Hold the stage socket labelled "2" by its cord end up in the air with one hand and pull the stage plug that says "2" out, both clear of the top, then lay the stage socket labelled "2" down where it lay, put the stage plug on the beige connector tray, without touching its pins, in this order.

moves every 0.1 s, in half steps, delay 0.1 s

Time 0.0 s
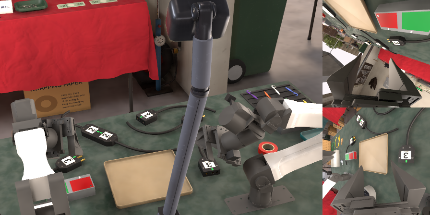C533 R526708524436570532575549544075 L435706512534552578406522526075

hold
R495500505496504501500 L501500504500502502500
R486502512491512505500 L502500511499506504500
R465504525480524509500 L502500525501514508500
R437508536467538515500 L503496541502524514500
R411508546456552523500 L503486557505534521500
R390502551446562534500 L505474570510540526500
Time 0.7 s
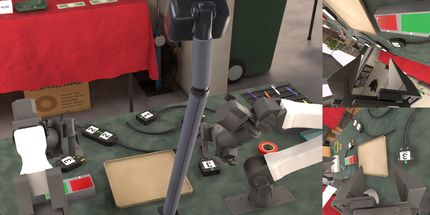C533 R525709528440572535580550533075 L436708513537555575407523528075

R377490555442570543500 L506472574512544528500
R372474560441576553500 L508474574513548529500
R374472564440580555500 L508478572512548528500
R380482565439582553500 L510482573510550528500
R384490566439582551500 L513486569508550526500
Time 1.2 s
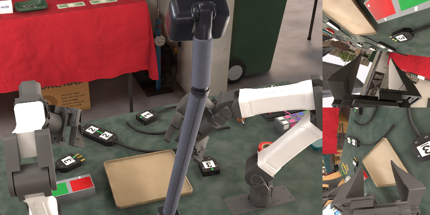C533 R506713541448577536575562477075 L436706527545561565415508552075

R388498565440584547500 L512488565506550525500
R390504563438584544500 L512492561504550525500
R393508561438584542500 L513490559502550525500
R396514562437584540500 L515492557502552525500
R398522562435584538500 L515492557500552526500
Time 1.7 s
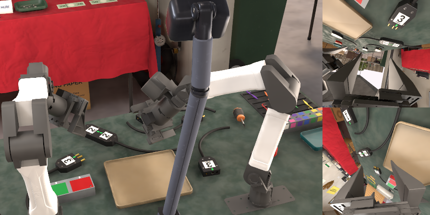C533 R489714552449578536544560433075 L438704539551566555429496570075

R405530561433584536500 L514496553500552526500
R412540556432584533500 L514498553498550526500
R419554549430584531500 L510502550497550528500
R426566540428584529500 L508504548495548528500
R436578532433578525500 L505506545495544528500
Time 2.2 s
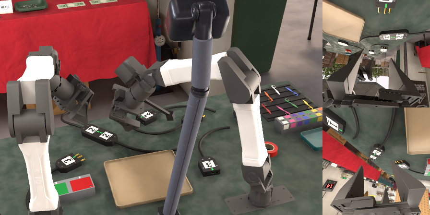C533 R470717567447578534494536407075 L440702553555572542452486587075

R448586522440568520500 L503508541494538525500
R464580510453550514500 L499510530494530521500
R475562504 L497510516
R480538501481520507500 L497510506
R479516505 L496508497493506507500
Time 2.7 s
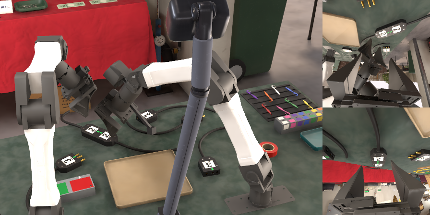C533 R462731572451582528458506409075 L441701562554578532473480594075

R479502507
hold
R483502507 L500508502
L499508504
hold
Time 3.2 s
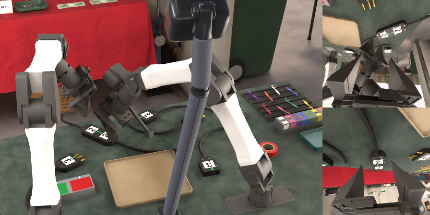C533 R461733571451583527454502411075 L441701562553580529475482595075

hold
R476514508499500506500
R468524509499496506500
R460538512499494506500
R456550511499492506500
R456554511499490506500
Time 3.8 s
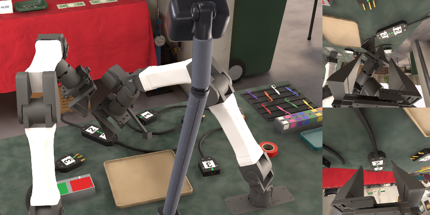C533 R458735572450583526455501411075 L441701562553580529475482595075

R460550512
R464538512
R468524511
hold
hold
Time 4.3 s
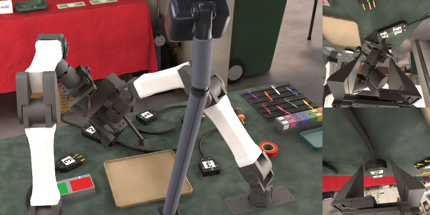C533 R455743573449583524457500410075 L441701562553580529475482595075

hold
R485508506
hold
R480506509
R478504511502496502460
R478502511502496502460
R483504505500496502460
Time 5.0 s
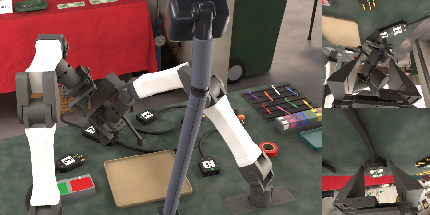C533 R453743574448581525457500410056 L441701562553580529475482595075

R487506504500496502490
R489504502500498502490
R496500499500498500490
R503492496498500498500
R505484497
R505472497
R503446496
R502418498500496500500
R506392503504482501500
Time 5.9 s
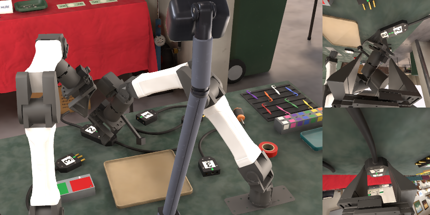C533 R453742574449582524457500410056 L441701562553580529475482595075

R511374508512464504500
R521362506515446505500
R533352508519432507500
R546344506523426510500
R551346500524420514500
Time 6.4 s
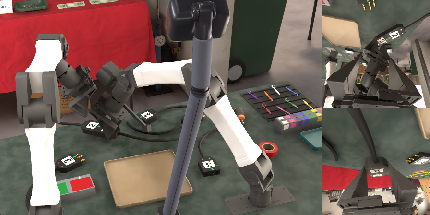C533 R458730574450585514476502403056 L441701562553580529475482595075

R554356493526418514500
R555374485524420514500
R544398481520430511500
R534420481516444511500
R519442485511460508500
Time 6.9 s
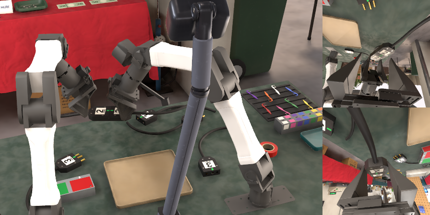C533 R468714574445583503511511401056 L441701562553580529475482595075

R508452489509472510500
hold
hold
R491450503508492513500
hold
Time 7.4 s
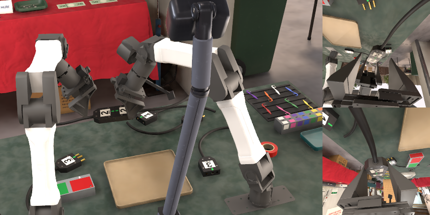C533 R472713571447585496527512404056 L441701562553580529475482595075

hold
hold
hold
L510514512500506502500
L523522518500510500500
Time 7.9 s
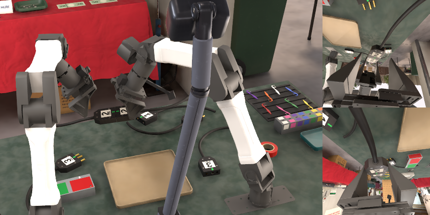C533 R472713571448585495528512405056 L441701562553580529475482595075

L540532527502518498500
L553540537505524495500
L560546542507526493500
L562548545510526489500
L556548542510522491500
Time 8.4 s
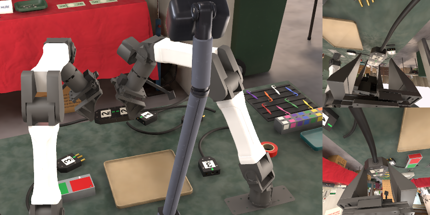C533 R472713571448585495528512405056 L448708565556580523484483597075

L549548534
L538546527
L528544517
L518538511
L513528508499502496500
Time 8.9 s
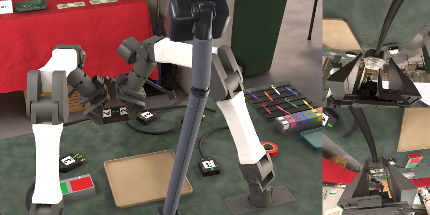C533 R472713571448585495528512405056 L454713569559578522491479597075

hold
hold
L516524503
L522528502494502497460
L522528502494502497460
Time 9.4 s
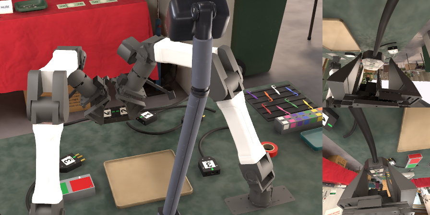C533 R472713571448585495528512405056 L454714570559577524491477597075

L520528499494500497460
L513522504498500498460
R491454503506496513500 L501522504498498500490
R534484502502504490500 L459524501495492515490
R585514500495510467500 L407528499492482533490
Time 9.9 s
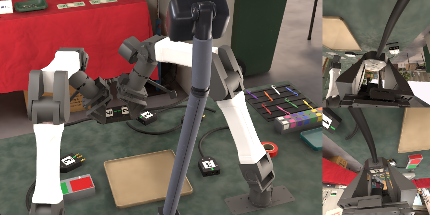C533 R474713572449586496527511404056 L456715570560577522490479597055

R634524496493512446500 L364538490488476549500
R682528492490514427500 L331548480483474564500
R717528487486512415500 L298554471481472576500
R744526484484514404500 L273556464478470585500
R753526487484522400500 L263556463475460587500
R754524494486534400500 L261556460472450585500
R745522502487546405500 L268554459468442580500
R736522509489552409500 L273552460467436578500
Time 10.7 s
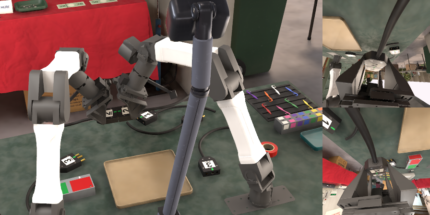C533 R476714572451587496527511404055 L453716569558578522490481598055

R743522502487542407500 L269552462470444580500
R751522493488528403500 L265552465476456585500
R754524483486512400500 L264552467479470590500
R755524478484504398500 L264552467483476590500
R753524481486514400500 L267552465479468588500
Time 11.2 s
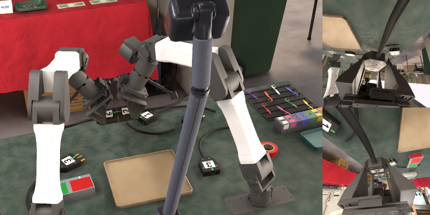C533 R476714572451587496524509403055 L453716568558579521487483598055

R747522488488528403500 L267550461476456585500
R739522499489538407500 L273550462472448581500
R732522504491546409500 L277548463471442576500
R739524499489540407500 L273548462472448581500
R749524493488528403500 L269550464476456583500
R751524493488524403500 L269548466478460585500
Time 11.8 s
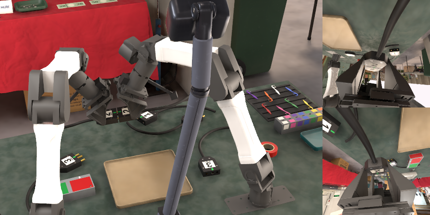C533 R476714572451587496522508403055 L453716568558579521486484598055

hold
L269548466
hold
R458490499503494517500 L540492501502508486500
hold
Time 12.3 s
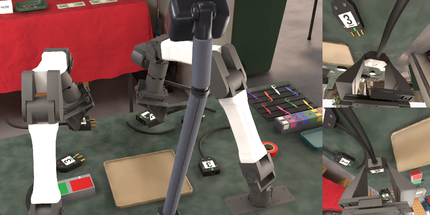C533 R502720573482598494512496401055 L427720566530592524473484595055

hold
hold
R443474513
hold
hold
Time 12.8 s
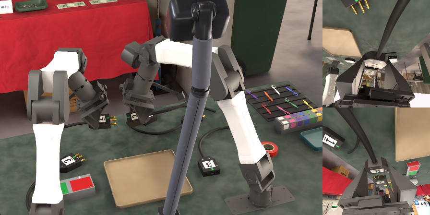C533 R482718571460591495523505403055 L449718566550584520486485598055

hold
hold
R480484513504506511500 L484486489
R469486513504512511500 L462478471
R452490510502526514500 L439468441503496494500
R434496507501542516500 L427450415505490495500
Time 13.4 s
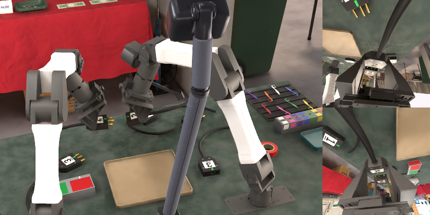C533 R481717571459591496521505402055 L446719565550584519484487598055

R416504506501556516500 L443434391505482493500
R402514506501566518500 L470430377505476493500
R399530510501572518500 L507444375504472490500
R402542516501578520500 L532462382500468490500
R415552524501582520500 L548480405500468490500
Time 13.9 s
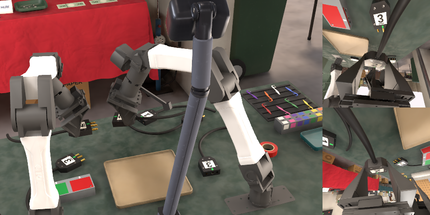C533 R469720569453588507493504400055 L436711544548584526472487595055

R427566526501582520500 L555488428499470492500
R445584525499570516500 L551492452501472494500
R457596525498556512500 L544492469503472496500
R466596523 L537494482504474499500
R470586519 L535494487504476499500
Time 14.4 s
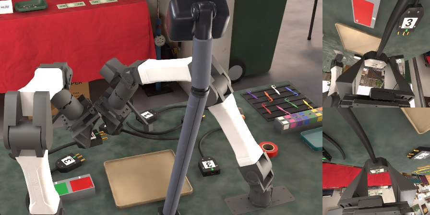C533 R459731571453585524457501410055 L446710530548583529460492591055

R475566516 L530496493504478499500
R478548513 L525496496504480499500
R480538511505506507500 L523496498504482499500
R482534511 L523496498504484499500
R485536508 L525496498506486499500
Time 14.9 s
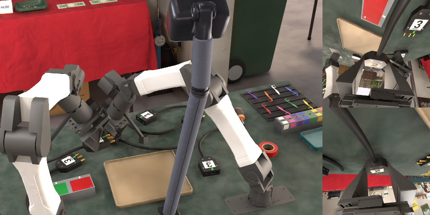C533 R457741573453584527451501413055 L452710527546583532452493587055

R489538506502502502520 L525496498506486499500
L527496498506486499500
R492524501 L531496499505484497500
R496508499500502500500 L536496500505482497500
R498492500500502500500 L543498499505480497500
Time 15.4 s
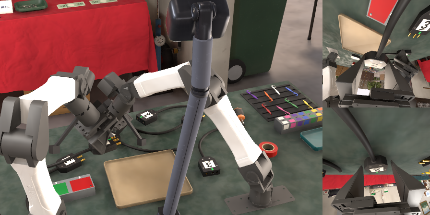C533 R455742575451582529450501413075 L458711525544583534448493585055

R503480496 L549500498505478497500
R507464493 L555502499505476497500
R520436489 L565504499505472495500
R533404487 L573508500505468495500
R551372486503506505500 L581514501503464494500
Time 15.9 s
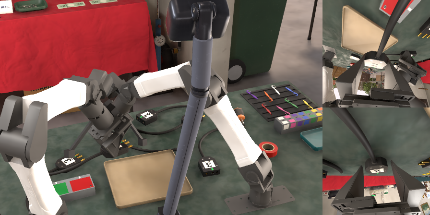C533 R457742574453584528450501413075 L468712523542583536441494581055

R569356489505512507500 L583522504501462494500
R593368489503516507500 L576532509501462494500
R621400494500520500500 L565536511501462494500
R640440499497522495500 L555538513503464494500
R646466502495522493500 L547546512501468494500
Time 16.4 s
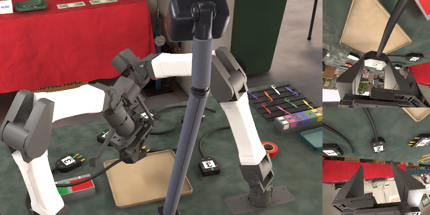C533 R468718573449579534446501416075 L482717521538583541430496571055

R628480501495520493500 L542562513503472496500
R602482499 L538580512503476496500
R563484496498508498500 L531592511
R537488494 L524594512
L516578515
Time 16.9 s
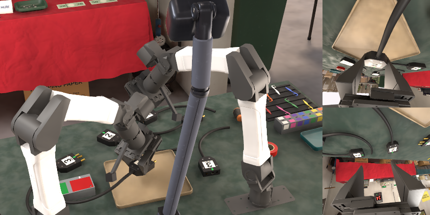C533 R487714574454581538437500422075 L488730520532584543422498563055

R513498492498500498500 L515556519
R513500492 L517536519
L517524517
hold
hold
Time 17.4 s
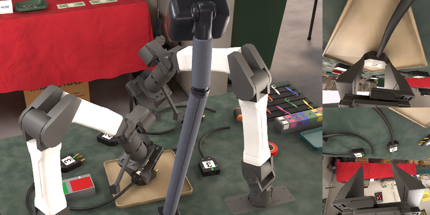C533 R488714574455581538437500423075 L490738522534582547420498561055

hold
hold
L496518499500498502520
L496516499
L496508499
L494496499
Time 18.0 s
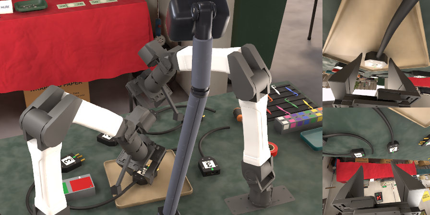C533 R488714574455581538437500423075 L491739523534581547420498560075

L491484494
L486466489
L475436478500496502500
L464400472500492502500
L449374475502484498500
L428366484502476498500
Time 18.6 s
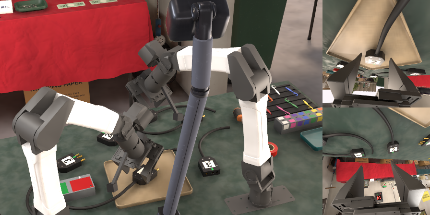C533 R488714574455581538437500423075 L488732520533582547420498560075

L400382490502470502500
L375410495497466506500
L375440495494468509500
L393460496492474509500
L428474494
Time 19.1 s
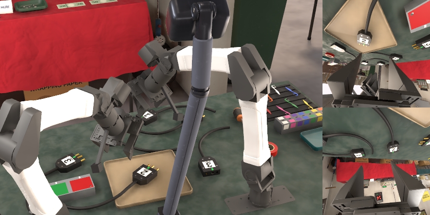C533 R488714574455581538437500423075 L472712521526579555411499545075

hold
hold
hold
hold
hold
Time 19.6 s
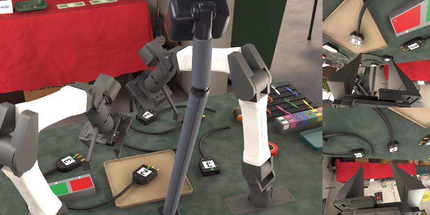C533 R488714574455581538437500423075 L465711520521582553408497540075

hold
hold
hold
hold
hold
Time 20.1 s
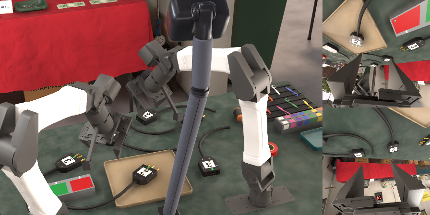C533 R488714574455581538437500423075 L465712520521582553408497540075

hold
hold
hold
hold
hold
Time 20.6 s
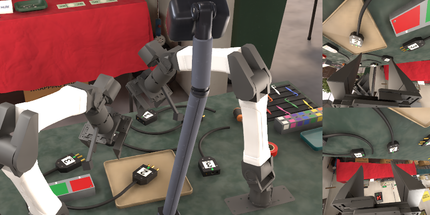C533 R488714574455581538437500423075 L465712520521582553408497540075

done
